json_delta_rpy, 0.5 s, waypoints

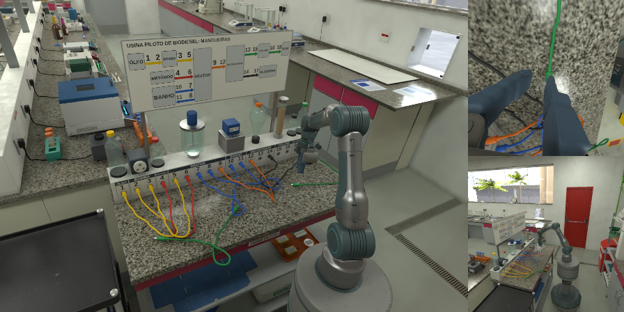R 542 -119 87, -11 10 -99, -92 37 14, 26. Base. Camera -477 642 962, 78 -30 -55, -34 -94 4

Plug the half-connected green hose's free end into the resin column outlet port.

{"arm": {"position": {"x": -9.4, "y": 14.9, "z": -7.5}, "rotation": {"roll": 1.0, "pitch": 2.1, "yaw": 11.9}}, "base": {"forward": 0.1, "left": 0.0, "turn_left": 0.0}}
